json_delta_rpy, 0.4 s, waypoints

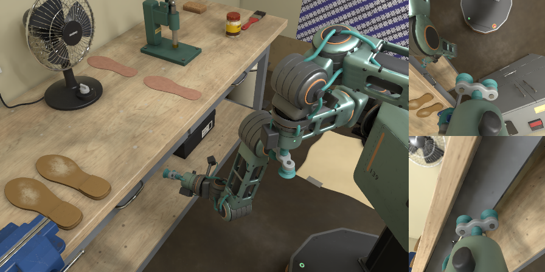R 637 -353 706, 72 -69 -12, -53 -42 -74, 40. L 458 14 1086, 0 0 -100, 0 100 0, 40. Camera 724 447 1599, -18 -72 -67, -97 25 0

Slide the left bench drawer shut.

{"done": true}
